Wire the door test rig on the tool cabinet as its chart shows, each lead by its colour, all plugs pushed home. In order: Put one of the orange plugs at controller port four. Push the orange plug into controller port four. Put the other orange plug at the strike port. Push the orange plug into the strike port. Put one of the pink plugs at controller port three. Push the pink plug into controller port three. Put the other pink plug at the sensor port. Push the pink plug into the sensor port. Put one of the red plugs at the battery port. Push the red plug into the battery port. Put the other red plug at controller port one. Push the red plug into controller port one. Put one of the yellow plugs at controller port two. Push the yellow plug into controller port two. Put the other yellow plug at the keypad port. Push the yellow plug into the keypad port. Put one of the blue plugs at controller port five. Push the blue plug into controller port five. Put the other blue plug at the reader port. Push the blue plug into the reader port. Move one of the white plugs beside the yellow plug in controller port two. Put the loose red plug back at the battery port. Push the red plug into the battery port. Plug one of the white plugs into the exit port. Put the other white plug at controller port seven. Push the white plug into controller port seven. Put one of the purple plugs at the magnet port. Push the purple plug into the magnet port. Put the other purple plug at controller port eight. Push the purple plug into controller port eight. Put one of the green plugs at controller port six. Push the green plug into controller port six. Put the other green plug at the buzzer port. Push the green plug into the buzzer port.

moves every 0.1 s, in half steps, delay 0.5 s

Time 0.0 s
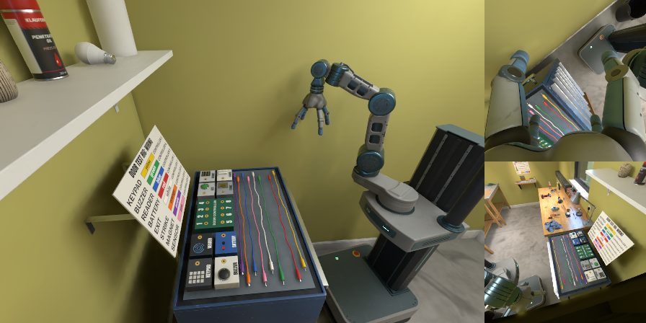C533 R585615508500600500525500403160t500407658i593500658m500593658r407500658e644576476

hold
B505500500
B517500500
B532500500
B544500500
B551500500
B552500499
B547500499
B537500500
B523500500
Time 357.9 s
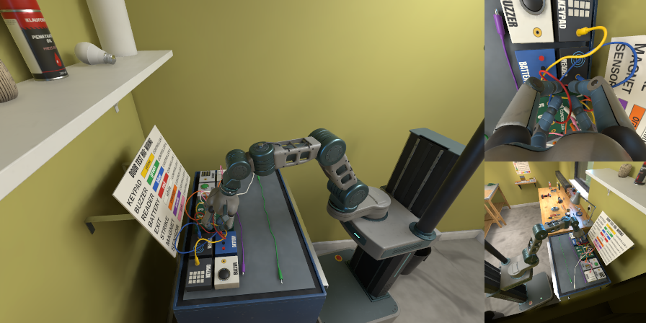C533 R475652382466594497430477567019t500482658i520500657m500520657r480500658e566588404

Rt500507499i495500500m500495500r506500500
Rt500508499i494500500m500494500r507500499
Ri493500499m500493499r509500498
Ri491500499m500492499r510500498
Ri490500498m500491498r511500497
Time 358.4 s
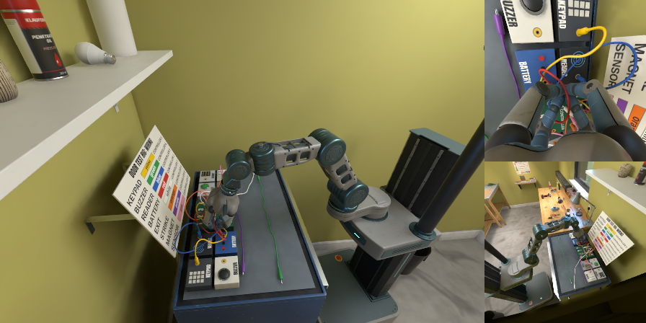C533 R475652382466594497430477567004t500490659i513500658m500513658r487500658e566588404

Rt500508496i492500496m500494497r508500496
Rt500516492i481500489m500482490r520500489
Rt500523486i470500480m500471481r531500480
Rt500528482i463500474m500465474r538500473
Rt500527482m500466475
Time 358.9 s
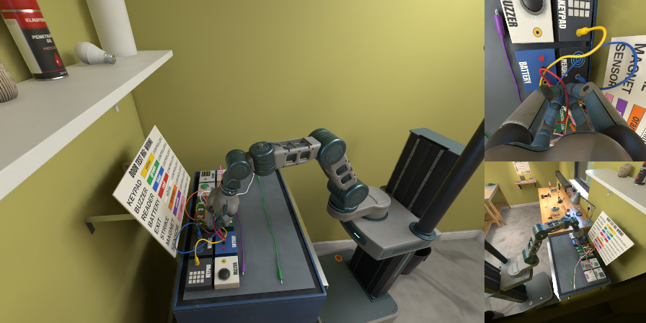C533 R475652382466594497429477567000t500491661i512500661m500511660r488500661e566588404

hold
hold
hold
hold
hold
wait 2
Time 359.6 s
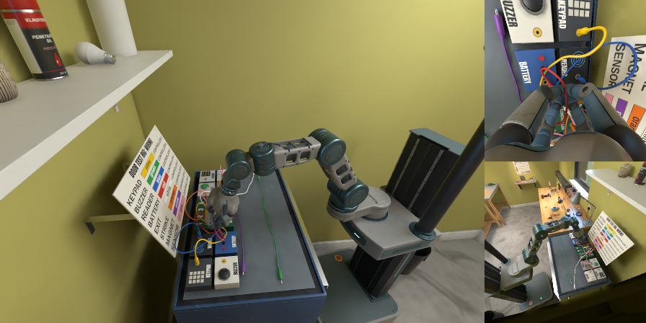C533 R475652382466594497429477567000t500493660i510500660m500508659r490500660e566588404

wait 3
R502498499
R502492499
R503484497
R505476496
R507470494
R509466493
R510464493
R514460492499500502500
R518456491499500504500
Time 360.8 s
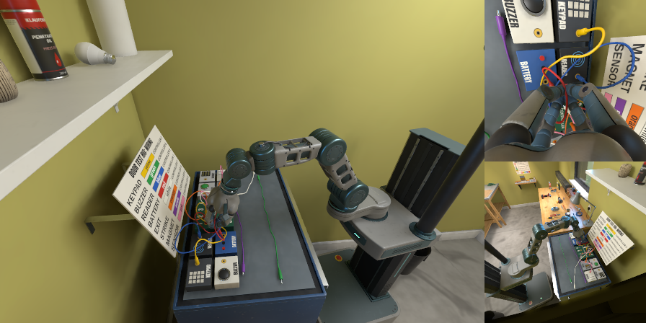C533 R475650381466594497430477567000t500493660i510500660m500508659r490500660e566588404

R522454490500500506500
R524454489
R524454489501500504500
R527458492501500504500
R536468494
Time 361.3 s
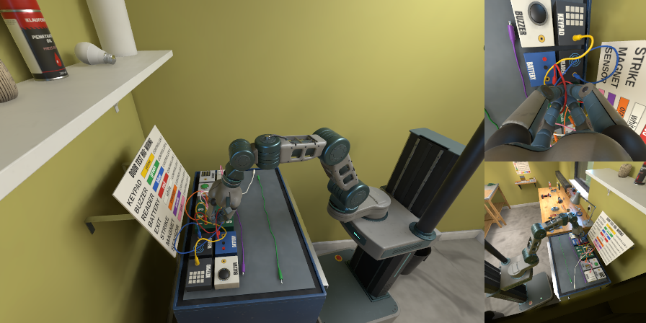C533 R478641380466594497430477567000t500493660i510500660m500508659r490500660e569586403

R543476498501500496500
R552486502500500492500
R557494505501500489500
R560496506501500489500
R557500505501500489500
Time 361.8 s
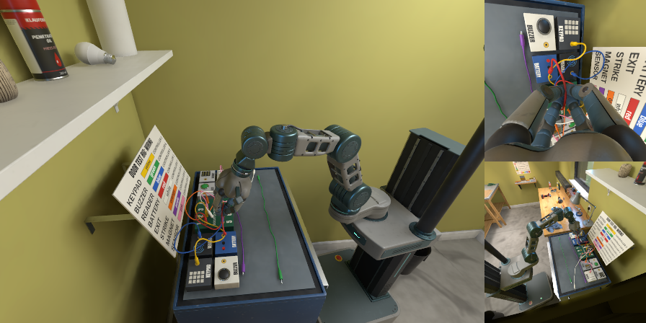C533 R484629377461592496431474567000t500493660i510500660m500508659r490500660e576583401

R556508507501500489500
R551512511501500489500
R546514510501502489500
R540512508502500491500
R528508505500500494500
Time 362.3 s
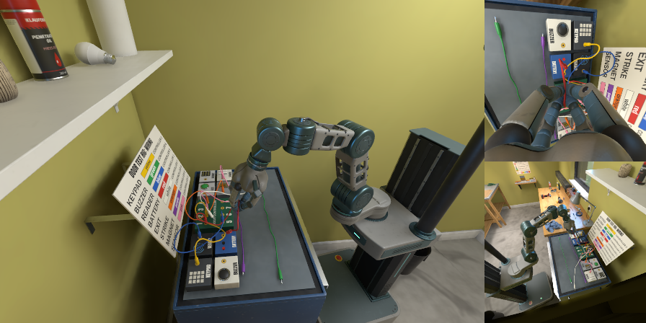C533 R498625377467594496429478567000t500493660i510500660m500508659r490500660e585580402

R516504504
hold
hold
hold
R500500500
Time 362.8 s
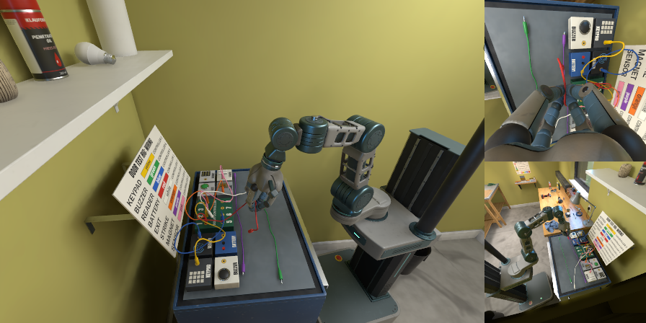C533 R511628380475597498427483567000t500493660i510500660m500508659r490500660e593577406

hold
hold
hold
hold
hold
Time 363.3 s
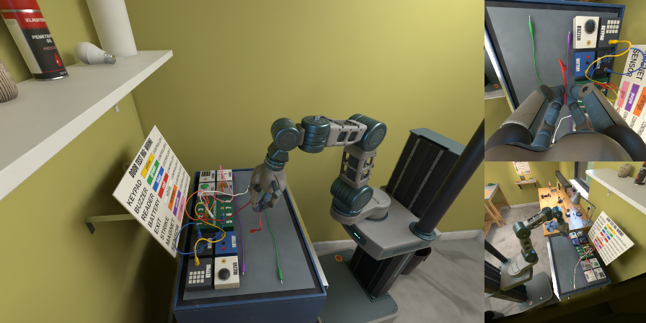C533 R513629380476597498427484567000t500493660i510500660m500508659r490500660e594577407

R509506495
R518516489501500498500
R529526479
R536534473501500496500
R539538475501500496500
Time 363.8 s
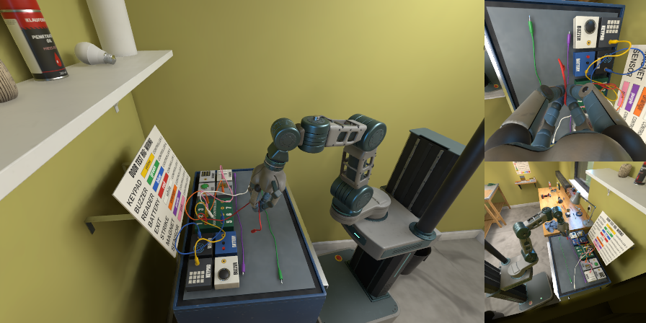C533 R513629380476597498427484567000t500493660i510500660m500508659r490500660e594577407

R535540478499500496500
R524540483498500494500
R515540494500500494500
R504540505500500494500
R496538516
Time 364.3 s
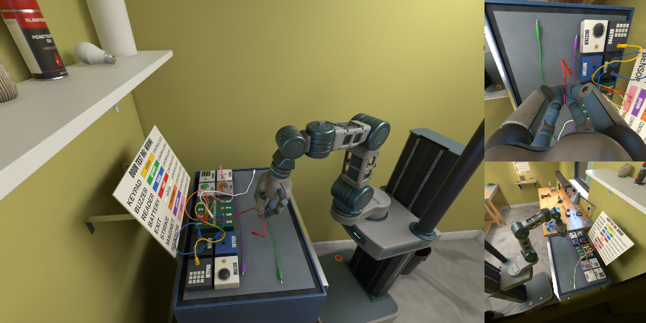C533 R519634376478598498427485567000t500493660i510500660m500508659r490500660e597576407

R490536530499500496500
R486532537
R484530538499500498500
R484532538499500498500
R479534537499500498500
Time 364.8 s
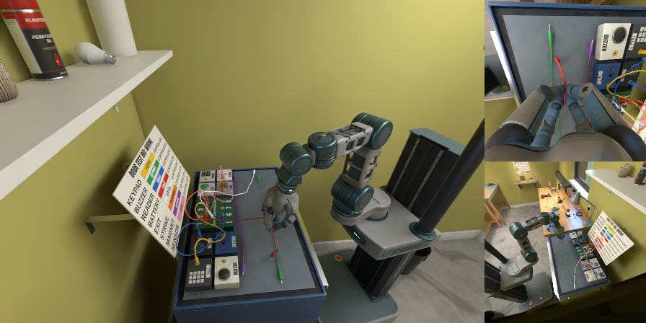C533 R524645373482598499427488567000t500493660i510500660m500508659r490500660e599576408

R477534536
R478532533501500498500
R480532531
R480532526
R484530523
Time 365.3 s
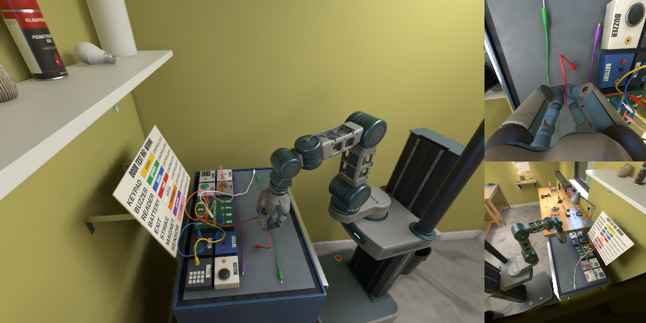C533 R521654382485599499426490567000t500493660i510500660m500508659r490500660e596576411

R488522518
R493516510
R495508505
hold
hold
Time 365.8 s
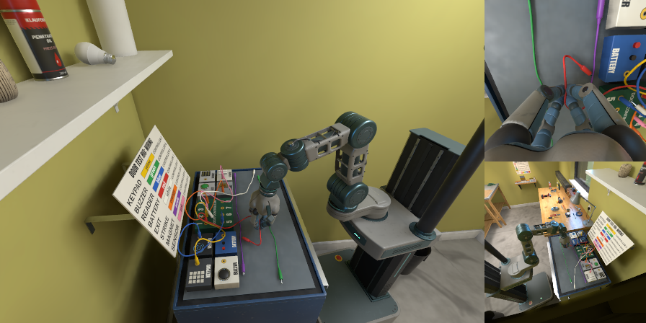C533 R515663390487599499426491567000t500493660i510500660m500508659r490500660e589577412

hold
R505494496
R512488492
R523480485
R531474483
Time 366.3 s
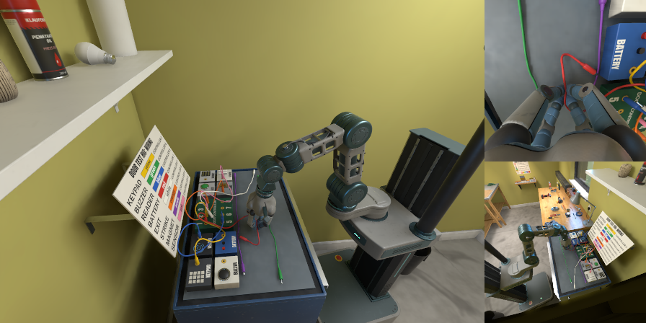C533 R513667393486599499426490567000t500493660i510500660m500508659r490500660e587578413

R534478480
R538486479
R537498477
R534508480499500498500
R523520487
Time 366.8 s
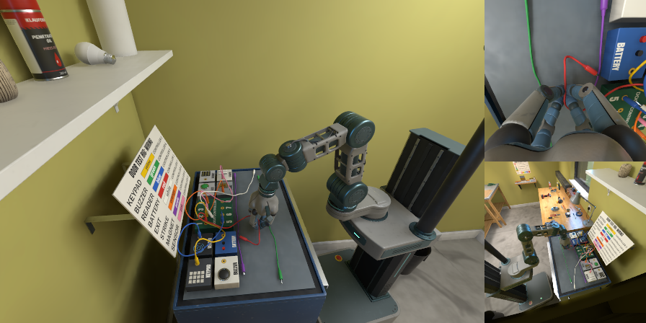C533 R515665392486599499426490567000t500493660i510500660m500508659r490500660e589577413

R511526495
R502524499
R498518501
hold
hold
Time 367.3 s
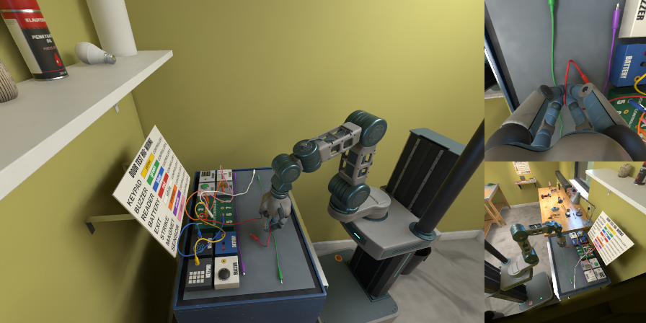C533 R525662386486599499426491567000t500493660i510500660m500508659r490500660e598576413

hold
R500502500t500526483i465500475m500467476r536500474
R500506500t500516488i475500483m500478484r525500482
R500508500t500498495i496500493m500499494r504500493
Rt500486498i511500497m500514498r489500497
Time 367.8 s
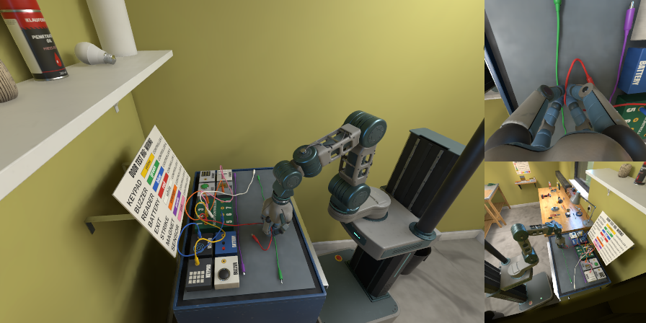C533 R526667386487599499426491567000t500493660i510500660m500508659r490500660e597576412

Rt500484499i513500498m500516499r487500498
Ri511500500m500516500
Rt500494500m500509500
Rt500499500m500502500
R500496500
R500488500m500498500
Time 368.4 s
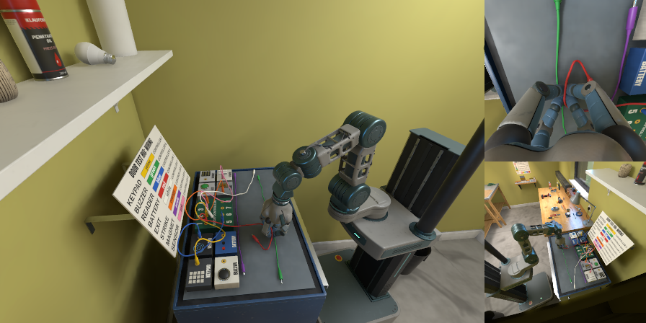C533 R526668386487599499426491567004t500489657i513500657m500511657r487500658e596576412

R500480500
R501472502m500499500
R500464500
R500458500
R500462500
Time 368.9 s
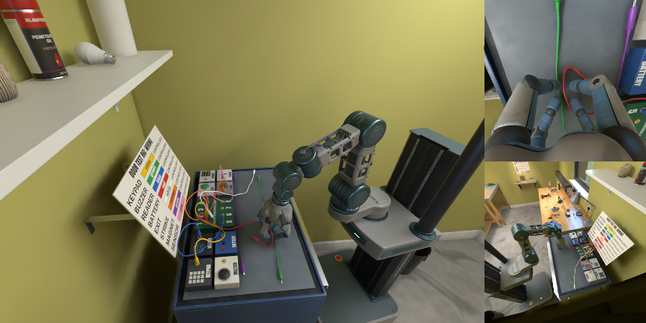C533 R526668386487599499426491567031t500476657i524500657m500526657r476500657e596576412

R500470500
R500484500
hold
hold
hold
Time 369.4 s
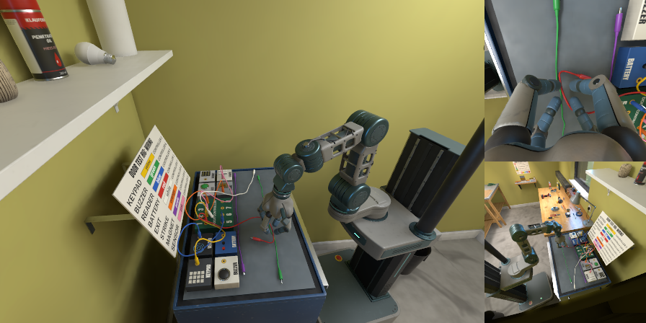C533 R526660386487599499426491567029t500476657i524500657m500525657r476500657e599576413

hold
R494502500498518499500t500504500i496500500m500496500r504500500
R487506497495540495500
R478510494494564493500m500496500
R473512493493580491500t500505498i492500497m500492497r508500497
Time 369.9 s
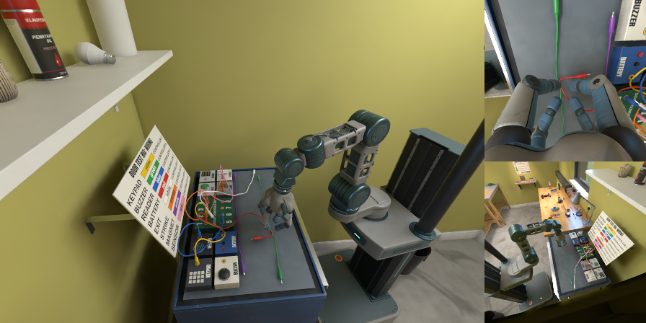C533 R526656386487599499426491567029t500476657i524500657m500524657r476500657e600576413

R471512494493590491500t500501500i499500500m500500501r501500500
R469512494493592491500m500500501
R469512494495592491500t500498501
R469516494497588490500
R474526495498580494500
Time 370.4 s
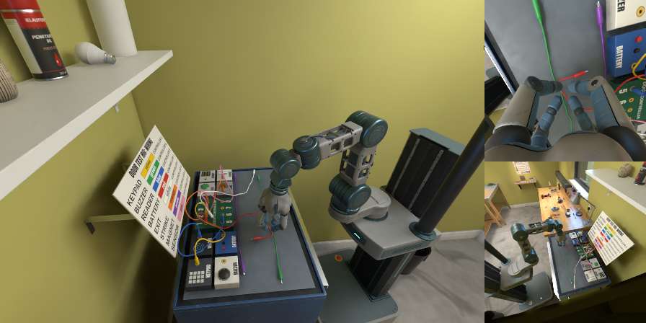C533 R523657385490599499446495584022t500480658i520500657m500521657r479500657e596576411

R481534497499566496500
R487536499499544498500
R494534500500522500500
R498526499501508502500
R500518500501500502500
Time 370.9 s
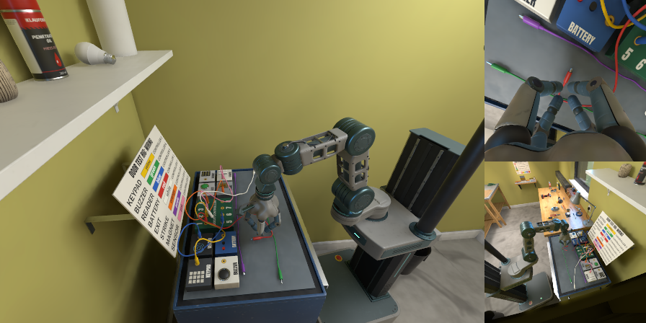C533 R516661383499600500526500597020t500481657i519500657m500520658r481500657e584580404

R500508500500486500500
R499502498500468500500
R501500496500450500500
R502500493500436500500
R502500493500430500500
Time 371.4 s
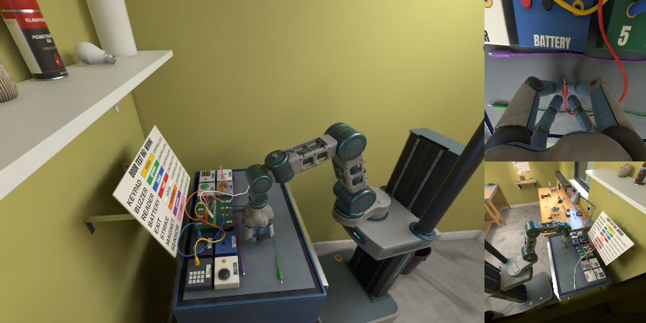C533 R513669383501600500558500581020t500480658i519500657m500520658r481500657e578582401

R502500493500428500500
R502500493500428500500
R502500493498428501500
R504500493498428499500
R505500495499430498500
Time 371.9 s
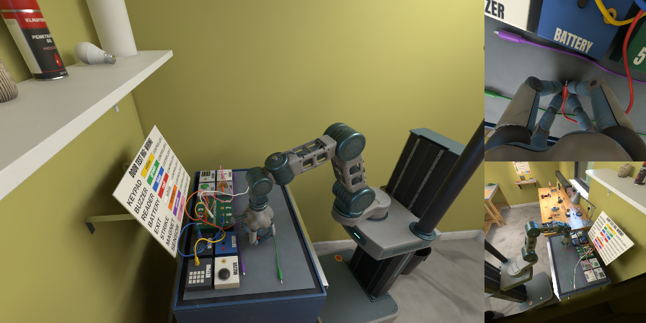C533 R513670382501600500527500596020t500480658i519500657m500520658r481500657e578582402

R504500493500430500500
R504500493500428500500
R505500495500428500500
R503500495500432500500
R503500495500444500500
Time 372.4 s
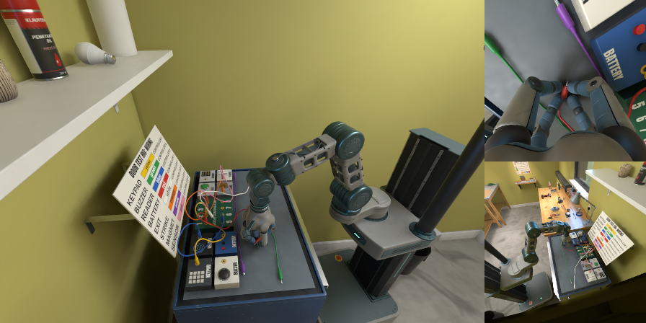C533 R513670380500600500462500593020t500480658i519500657m500520658r481500657e577582403

R503498495500460500500
R501492498499488498500
R500486500499514498500i501500500
R502476499500534500500
R504468501500546500500i500500501
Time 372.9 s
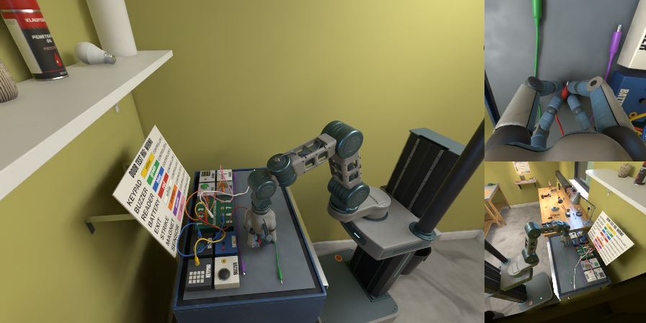C533 R515670378500600500414500551020t500480658i519500657m500520658r480500657e577582405

R509472502500566500500i499500500
R509484504500584500500i499500500
R511490503500594500500e516494498
R513490503500596500500e516496498
R513490503502596499500e517496493
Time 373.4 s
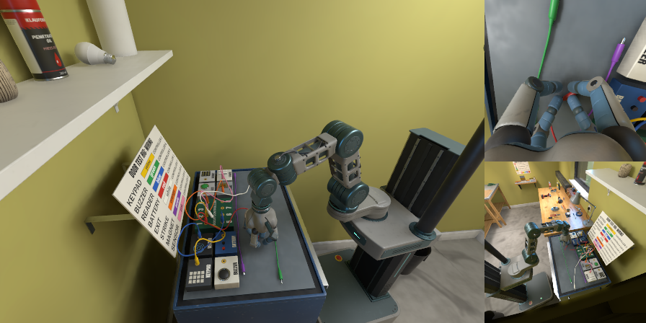C533 R515668378501600500411500546020t500480658i520500657m500520658r480500657e578581405

R513490501502594499500
R511490501502594499500
R512490505500592500500
R511490503500576500500
R509494502500556500500
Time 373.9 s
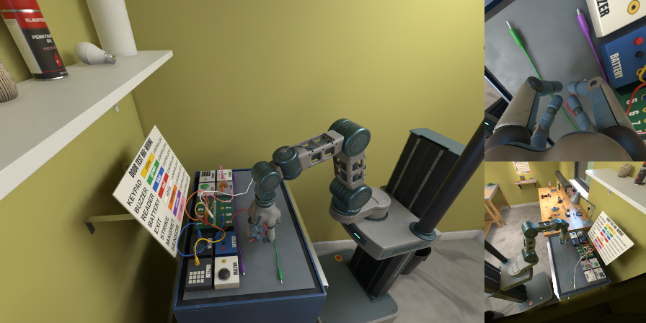C533 R518663378501600500467501594020t500480658i520500658m500520658r480500657e582580404

R502498501502530499500
R500498500
hold
R500500500
hold
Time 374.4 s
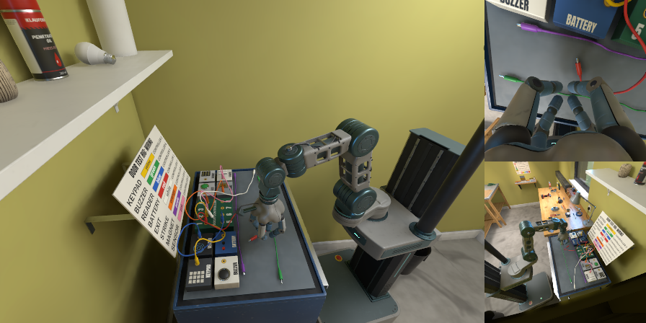C533 R521660379501600500546500589020t500480658i520500658m500520658r480500657e587579402

hold
R497498503500486500500
R491498507500468500500
R484496511498444501500
R479496514498424501500
R478494517500410500500
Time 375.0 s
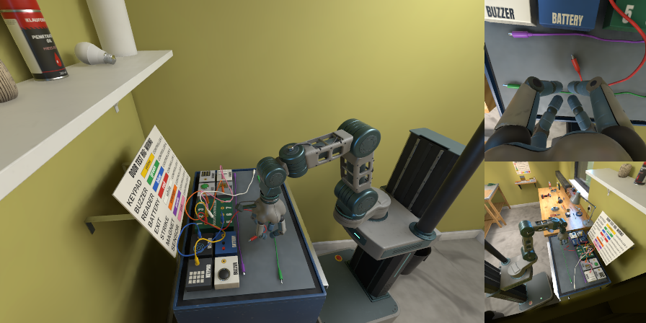C533 R521660379501600500557499582020t500480658i520500658m500520658r480500657e587579401

R476494517500404500500
R474496518500402500500
R474500518498402501500
R476502517498402501500
R476504517500402500500
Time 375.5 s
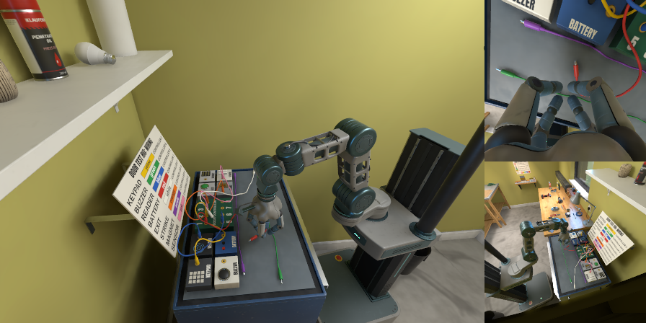C533 R518659381500600500523500597020t500480658i520500658m500520658r480500657e585579404

R476506517500406500500
R477506515500414500500
R482506511500434500500
R490504507500456500500
R495502504500476500500
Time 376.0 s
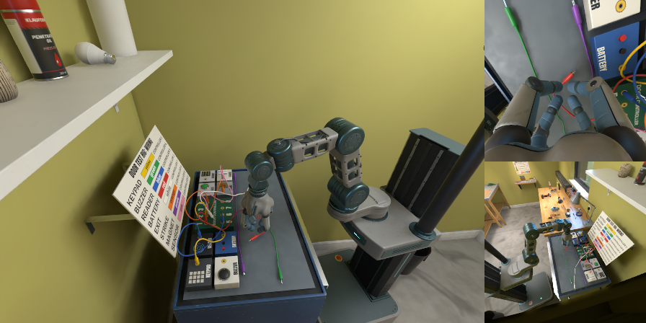C533 R512658385500600500438500579020t500480658i520500658m500520658r480500657e579581408

hold
hold
hold
hold
R506510492t500498500i503500500m500503500r498500500
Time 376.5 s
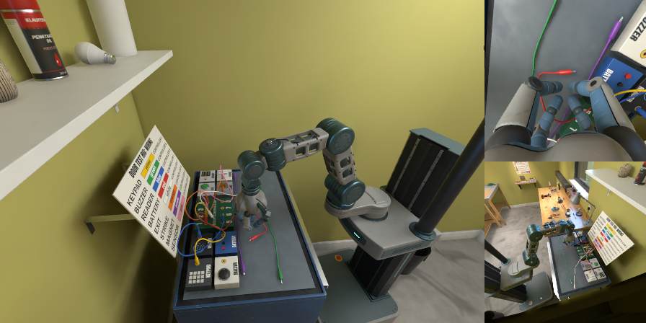C533 R506660389500600500403500523020t500480658i520500658m500520658r480500657e573582411

R512520482
R515532473498502501500t500498500m500502500r498500500
R517538472i501500500
R512536482
R506528490
R503520495
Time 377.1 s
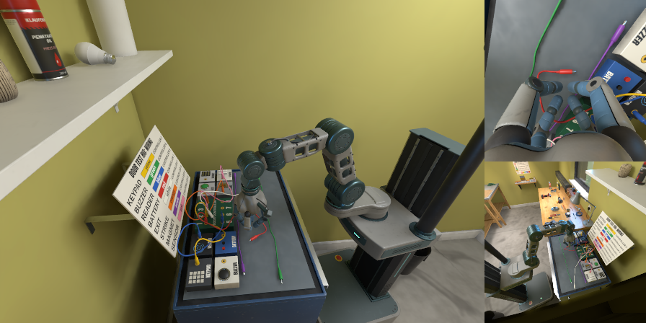C533 R507660388500600500402500519021t500480658i520500658m500520658r480500657e573582411

R501512498
R500506500
hold
hold
hold
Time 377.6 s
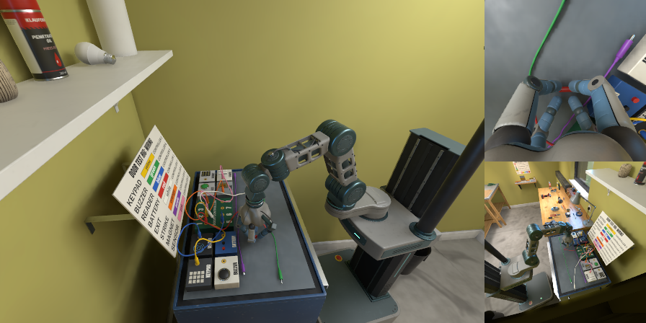C533 R510669383500600500402500520025t500478658i522500658m500522658r478500657e574583409

hold
hold
hold
hold
Rt500504500i496500500m500496500r503500500
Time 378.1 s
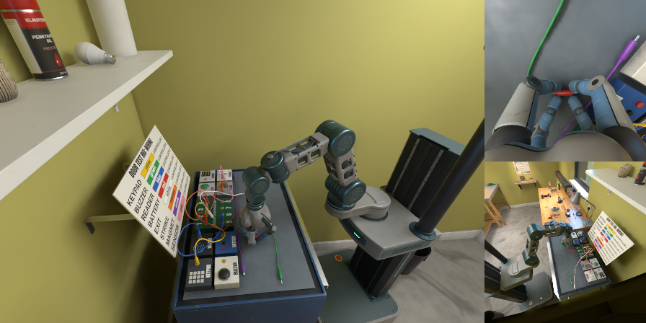C533 R510671383500600500402500520025t500478658i522500658m500522658r478500657e573583409

R499500502t500505500i495500500m500494500r505500500
Rt500505500i495500500
Rt500505500i494500500m500494500r505500500
Rt500505500i494500500m500494500r505500500
Rt500500499i499500500m500499500r503500500
Rt500505497i491500495m500491495r508500496
hold
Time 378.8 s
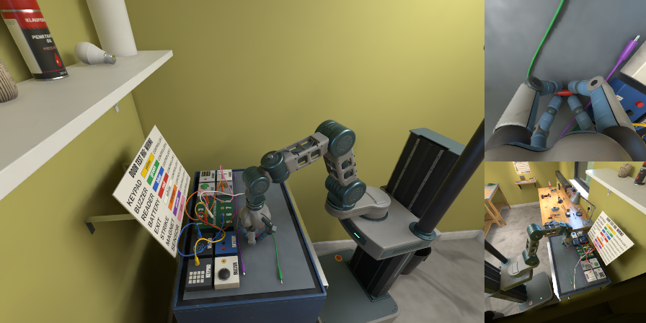C533 R510671383500600500402500520019t500481658i520500658m500519658r480500657e573583409

Rt500506498i490500495m500490495r508500496
Rt500505499
R500500500t500506498i491500496m500491496r508500496
Ri490500495m500490495r509500495
R500498500t500507497i489500495m500489495r510500495
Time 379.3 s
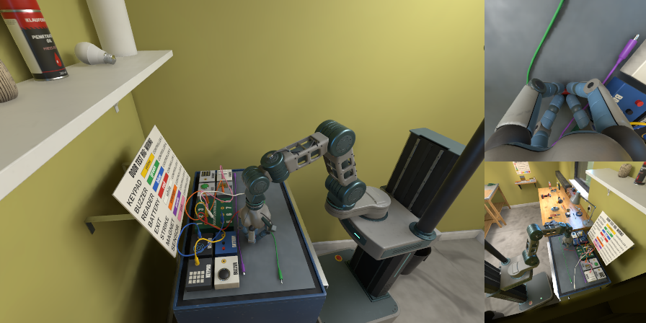C533 R510671383500600499402500520011t500485657i516500658m500515658r485500658e573583409

R500496500t500508496i488500494m500487494r511500494
Ri486500493m500486493r513500494
Rt500509495i485500492m500485492r514500493
R500498500t500510495i484500491m500484491r515500492
Rt500511494i483500490m500483490r516500491
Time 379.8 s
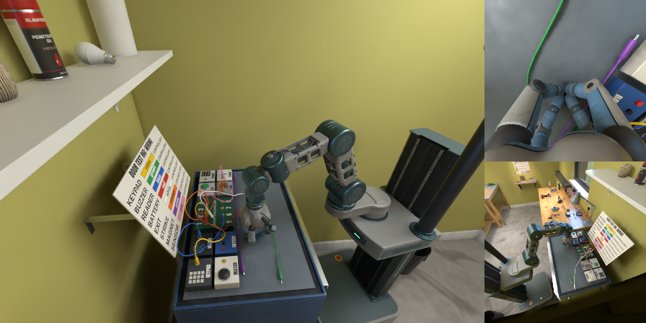C533 R510671383500600500402500520006t500487657i513500657m500513657r487500656e573583409

Ri482500490m500482489r517500490
R500496500t500512493i481500489m500480488r518500489
R500490500t500513492i480500487m500479487r519500488
R500474500500496500500t500514492i479500487m500478486r520500487
R499454498501490502500i477500486m500477486r522500487
R498442499500474506500t500515491i476500485m500476485r523500486
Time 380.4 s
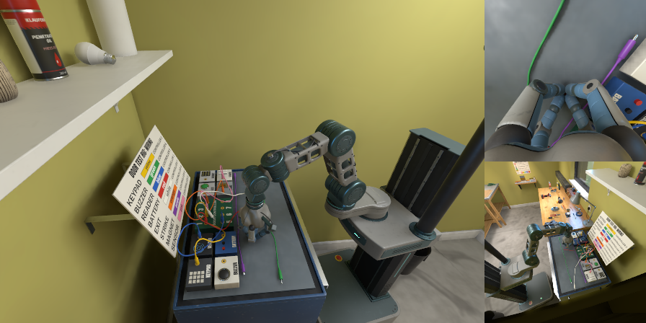C533 R510670383500600500402500520006t500487657i513500657m500512657r487500657e574583409

R497440497501452512500t500516491m500475484r524500485
R497444497503432518500t500517490i474500483m500474483r525500484
R496448495506418521500m500473482r526500483
R496452495510414522500t500518489i472500482m500472481r527500482
R495456495515412523500t500519488i471500480m500471480r528500481
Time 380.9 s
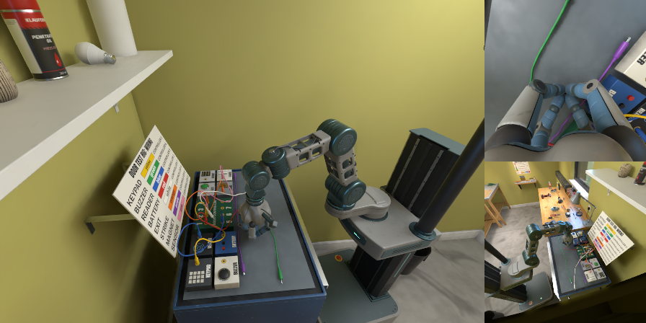C533 R510664383500600500401500517006t500487657i513500657m500512657r487500657e575582409

R492454494519414524500m500470479r529500480
R490452494522414525500t500520487i469500478m500469478r530500479
R484450496525416528500t500521487m500468477r531500478
R476448496530418531500t500522486i468500476m500467476r531500477
R470446496534420532500i467500476m500466475r532500476
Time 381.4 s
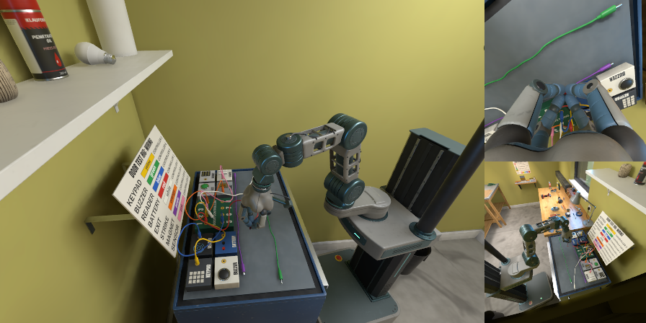C533 R508650382484599498411485456006t500487657i513500657m500512657r487500657e584579413

R466444497536424533500t500523485i466500475m500465474r533500475
R464444498541426536500i465500473m500465473r534500474
R462446498546430537500t500524484i464500472m500464472r535500473
R451452495546436539500t500525483i463500471m500463470r536500472
R434464496545446541500i462500470m500462469r537500471
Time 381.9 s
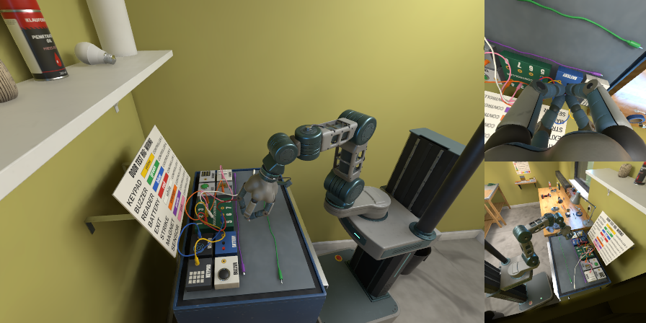C533 R504637381462592496473485405006t500487657i513500657m500512657r487500657e592577416

R418484498539458543500t500526482i462500469m500461468r537500470
R410508496531470543500t500527481i461500468m500461467r538500469
R420538497523480537500i460500467m500460466r539500468
R448572500514488529500
R478594504505494519500
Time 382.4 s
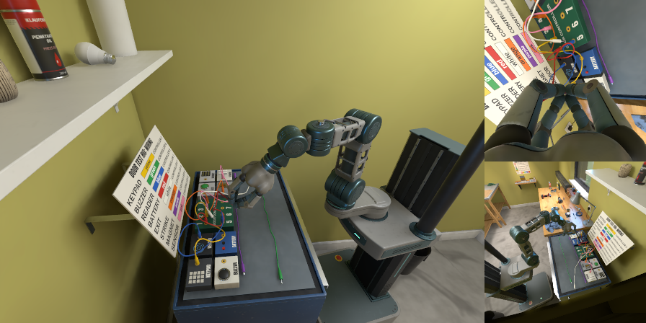C533 R493622380437577494537524410006t500487657i513500657m500512657r487500657e596576417

R502602508501498512500
R518596505
R526580505
R528564505498500501500
R526552505
